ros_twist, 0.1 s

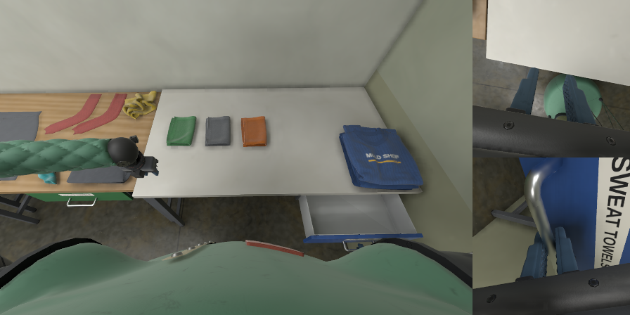R 231 -575 704, 79 -26 -55, 57 1 82, 12. L 476 343 992, 17 0 -99, 0 -100 0, 32. Base. Head 0 58. Camera 126 -2 1674, 53 0 -85, 0 -100 0

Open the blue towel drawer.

right_twist: {linear: {x: -0.026, y: 0.001, z: 0.001}, angular: {x: 0.00, y: 0.00, z: 0.00}}
right_gripper: {position: 0.000}
left_twist: {linear: {x: 0.000, y: 0.000, z: 0.000}, angular: {x: 0.00, y: 0.00, z: 0.00}}
left_gripper: {position: 0.032}
cmd_vel: {linear: {x: 0.000, y: 0.000}, angular: {z: 0.00}}
head: {pan: 0.00, tilt: 0.00}
